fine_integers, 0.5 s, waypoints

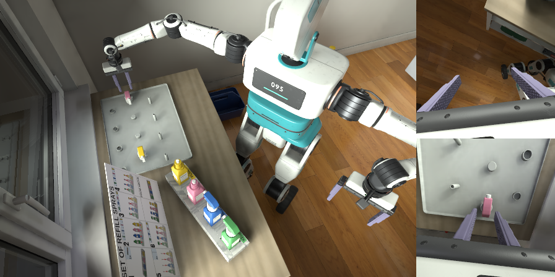R 311 -741 111, 0 0 -100, 83 -55 0, 44. L 300 410 254, 0 0 -100, 0 -100 0, 128. Base. Camera 839 264 1168, -43 -36 -83, -63 78 -2
31067,-74065,11077,27671,14842,-28,4448,29963,40959,25357,31409,7,4,12800,0,0,0

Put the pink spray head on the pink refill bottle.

31344,-74247,8046,27536,15081,-14,4448,29972,40956,25353,31411,5,1,12800,0,0,2
